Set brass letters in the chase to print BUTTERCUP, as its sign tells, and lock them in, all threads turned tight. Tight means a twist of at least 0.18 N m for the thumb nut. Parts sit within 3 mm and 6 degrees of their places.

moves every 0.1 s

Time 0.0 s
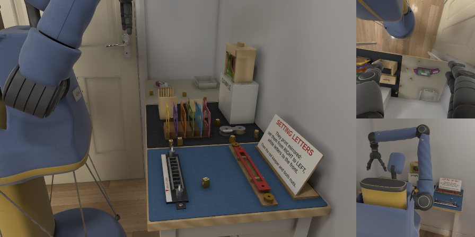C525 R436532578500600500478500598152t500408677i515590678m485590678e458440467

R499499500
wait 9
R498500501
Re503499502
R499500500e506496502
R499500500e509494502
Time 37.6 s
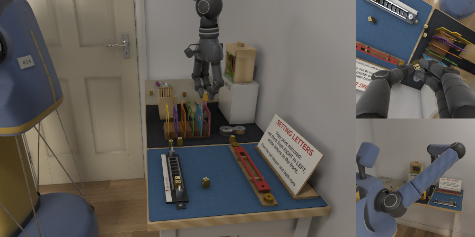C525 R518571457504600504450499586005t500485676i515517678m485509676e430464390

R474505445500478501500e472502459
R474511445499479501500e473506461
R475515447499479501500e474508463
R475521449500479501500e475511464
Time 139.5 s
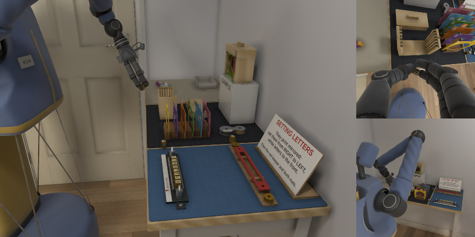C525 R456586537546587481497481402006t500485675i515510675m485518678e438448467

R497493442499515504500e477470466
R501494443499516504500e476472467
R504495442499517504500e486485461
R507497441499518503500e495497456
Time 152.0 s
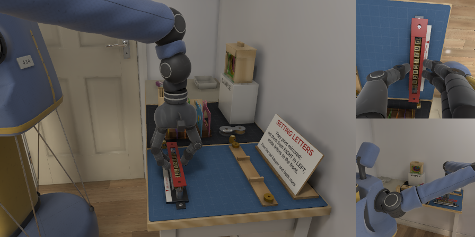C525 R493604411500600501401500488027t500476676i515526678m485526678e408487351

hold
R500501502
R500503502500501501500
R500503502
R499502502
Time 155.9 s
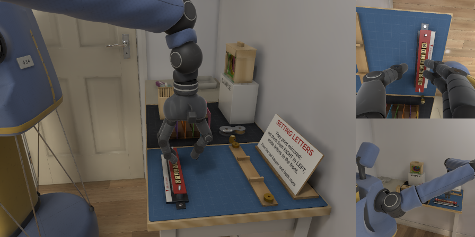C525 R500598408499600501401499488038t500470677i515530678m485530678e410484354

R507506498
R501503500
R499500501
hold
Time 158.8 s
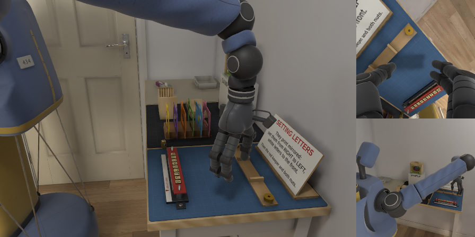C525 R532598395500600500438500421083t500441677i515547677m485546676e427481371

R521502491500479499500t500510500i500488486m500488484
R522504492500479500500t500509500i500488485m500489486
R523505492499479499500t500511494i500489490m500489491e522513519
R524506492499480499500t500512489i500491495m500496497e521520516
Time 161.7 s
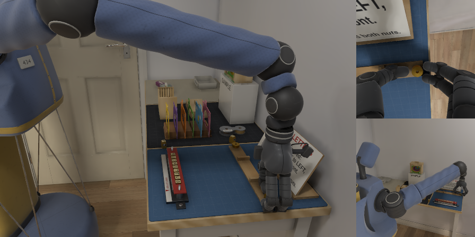C525 R553618386500600499495499400027t500475658i515525659m485525659e445501385

Rt500503500i500495500m500496500
Rt500503501m500496501
Ri500496501m500496501
Rt500503500i500495500m500496500
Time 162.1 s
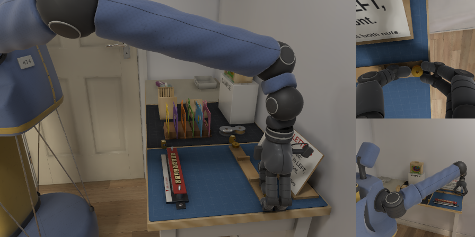C525 R553618386500600499495499400021t500478658i515521660m485521660e445501385

Rt500503500i500495500m500495500
Rt500503500i500495500m500495500
Rt500500501i500501500m500495500
Rt500500499i500499499m500500499
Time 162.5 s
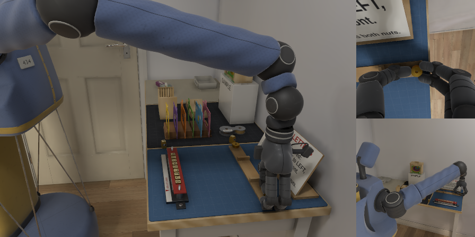C525 R553618386500600499495499400015t500479659i515518661m485516661e445501385

Rt500502498i500497498m500499498
Rt500504497i500496498m500498498
hold
Ri500496499m500497499
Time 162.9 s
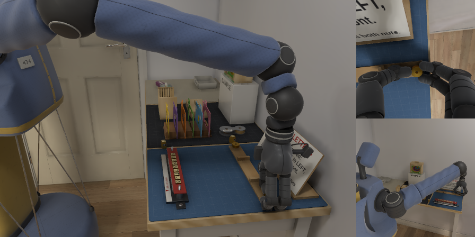C525 R553618386500600499495499400014t500480657i515517660m485517659e445501385

Rt500503499
hold
Ri500496498m500497499
Rt500504499
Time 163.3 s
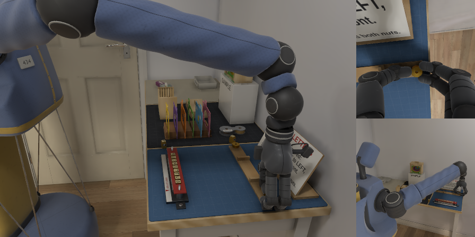C525 R553618386500600499495499400013t500480658i515516660m485516659e445501385

R498496501i500495498
R498488501m500497499
R496478501500499500500t500504498m500496499
R488467502500497500500
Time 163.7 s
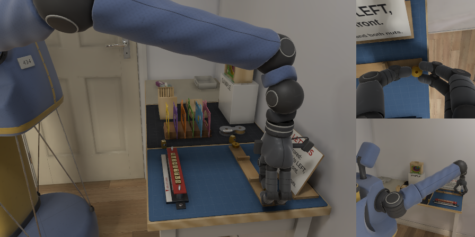C525 R552612386500600499496499400013t500481658i515516660m485516660e444498385

R478460502500494500500
R464460501500492500500t500505498i500495498
R454465502500490500500m500496498
R447472502500489500500
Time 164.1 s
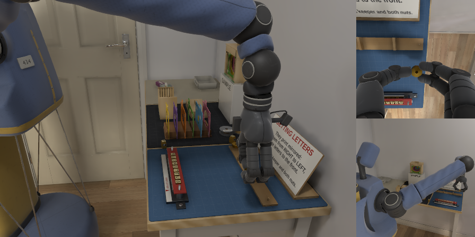C525 R536597387501600499509499400013t500481658i515516660m485516660e430485373

R444478503500488501500
R441488503500488501500
R440497503500488501500
R443502502500490501500e462500469
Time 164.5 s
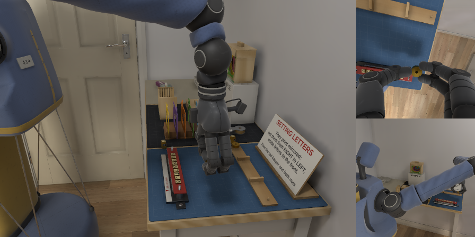C525 R511594387502600498526498404013t500481658i515516660m485516660e411479357

R448503502501491501500e466502473
R457504503501494501500e473505478
R467506502500496501500e481506484
R481507502
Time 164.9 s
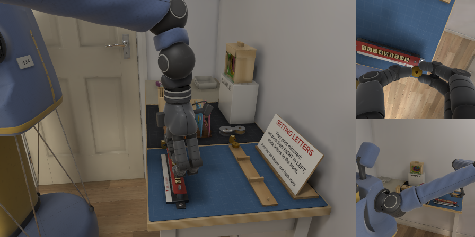C525 R495596388503600499534498406013t500481658i515516660m485516660e397480347

R492507501
R498505501
R499502501
hold
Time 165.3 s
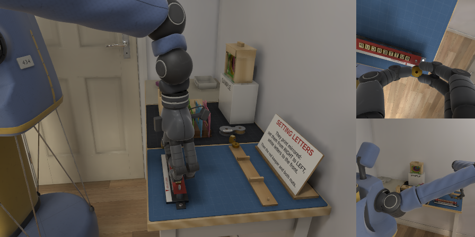C525 R494598388502600499534498406013t500481658i515516660m485516660e397481346

hold
hold
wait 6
R501503501
R502508502
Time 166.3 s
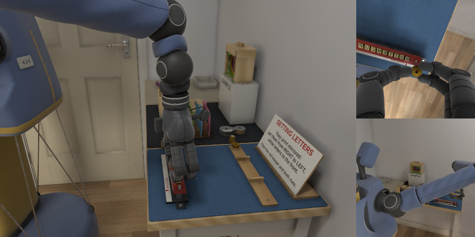C525 R494600388502600499534498406013t500481658i515516660m485516660e397481346

R503513503
R503516503
R501515502
R499510501500500500500
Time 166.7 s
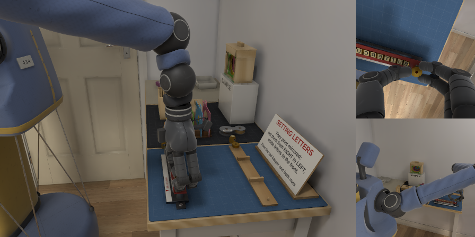C525 R496606388501600499534498406013t500481658i515516660m485516660e400484346

R499506501
R499504501
R499503501
R499502501
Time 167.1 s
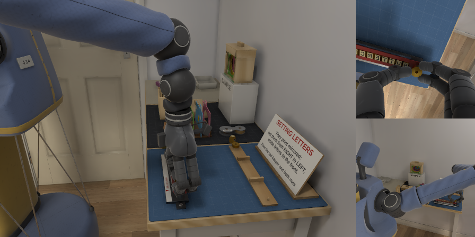C525 R496609388501600499534498406013t500481658i515516660m485516660e401486346

hold
R499499501
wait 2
R499499501
R499500501e502508498
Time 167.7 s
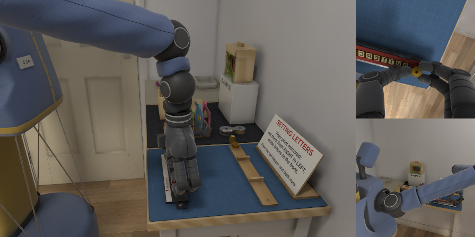C525 R495609388501600499534498406013t500481658i515516660m485516660e401486346

R499501501e502513496
R499502501500502500500e502513496
R500501501500512500500t500504499m500497499e503511497
R500499501500524500500t500503499i500496498m500498499
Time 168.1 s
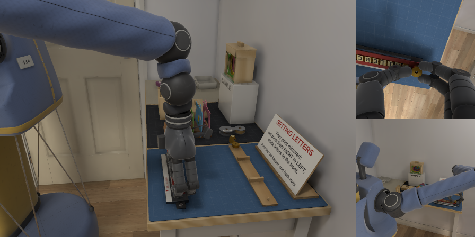C525 R496610388501600499523499403013t500481658i515516660m485516660e401490345

R500499501500536500500
R500499501500544500500t500503499i500497499
R500499501500548500500t500502499e503509499
R500499500500549500500m500498499
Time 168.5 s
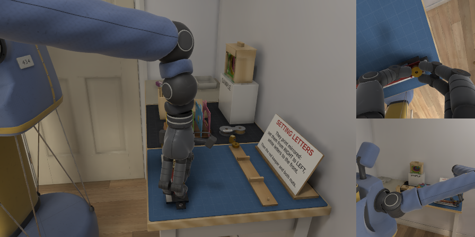C525 R496610388500600498468499405013t500480658i515516660m485516660e402494344

R500499500500549500500
R500499500501549500500t500503499e502509498
R500499500501549500500
R499499500500549500500
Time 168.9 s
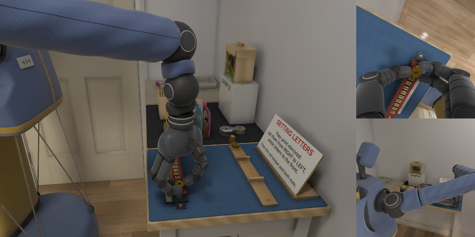C525 R496610388499600500409499458013t500480658i515515660m485516660e402497343

R499499500500548500500e501509498
R499499500500548500500
R499499500500549500500
R498499500500549500500e500509497
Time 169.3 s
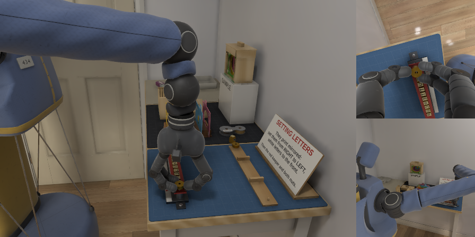C525 R496610388499600500404499529013t500480658i515515660m485516660e402501342

R498498500500549500500
R498499500500548500500
R498499501500549500500e499509497
R498499501500549500500
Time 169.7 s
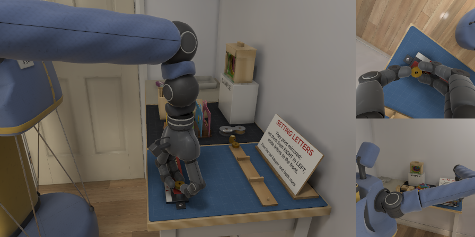C525 R496610387499600501447499585013t500480659i515515660m485516660e402503340

R498499501500549500500
R498499501500548500500e498508497
R498499501500548500500
R498498502500548500500e498507497
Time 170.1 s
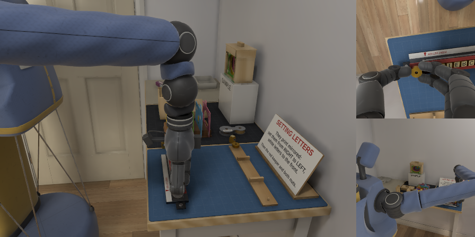C525 R495611387499600501507499600013t500480659i515515660m485516660e401506339

R498499502501549499500
R498499502500548499500e498507497
R498499502500547500500
R499498502500545500500e500496501
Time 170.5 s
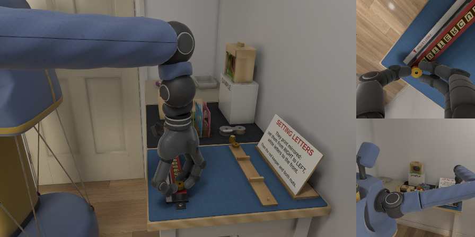C525 R495611388501600501576499565013t500480659i515515660m485516660e400509338

R499498502501545500500e499493501
R498498502500547500500
R499499502500549500500e500503499
R499499502500549500500
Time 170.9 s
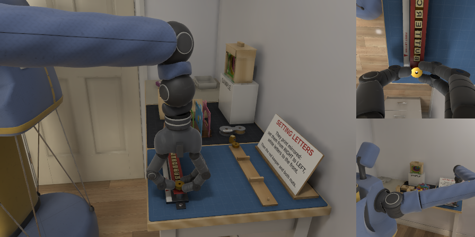C525 R495611388501600500600499500013t500480659i515515660m485517660e400507338

R499498502500548500500i500498499e502505500
R499499502500541499500e500492502
R499498502500531499500e501479506
R499498501500518500500
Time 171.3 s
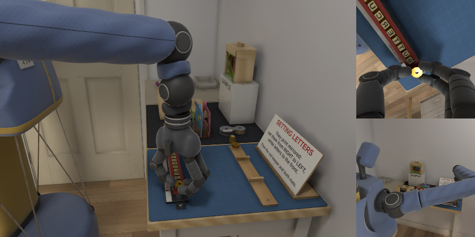C525 R495611388501600500586499449013t500481659i515516660m485517660e400503340

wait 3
Rt500501499i500499499m500499499
Rt500501500i500499500m500500501
Rt500498500i500502500m500502500
Rt500497500i500503500m500503500
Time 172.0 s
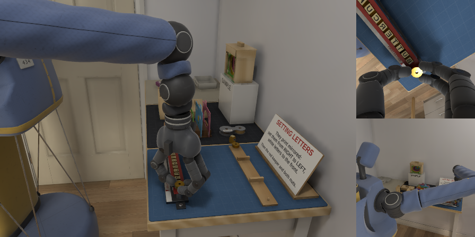C525 R495611388501600500585499447014t500480659i515516660m485518660e400502340

Rt500496500i500504500m500504500
Rt500496500i500504500m500504500
Rt500498500
Ri500503500
